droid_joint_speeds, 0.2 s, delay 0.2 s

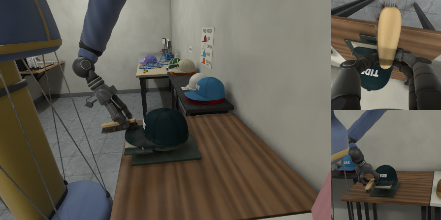R joints 89 1 -142 131 -76 -56 126, 505 -86 118, 51 -5 -86, -17 97 -16, 31, tips 0 -26 176, 15 27 177, -15 28 178. Torso joints 898. Base. Camera 722 -715 469, -7 90 -42, 100 7 -3

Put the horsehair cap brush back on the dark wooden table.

[0.08, -0.03, 0.04, 0.09, -0.08, 0.07, 0.11, 0.89, 0.000, 0.000, 0.000, 0.000, 0.000, 0.000, 0.000, 0.000, 0.000, 0.010, 0.000, 0.000, 0.00]
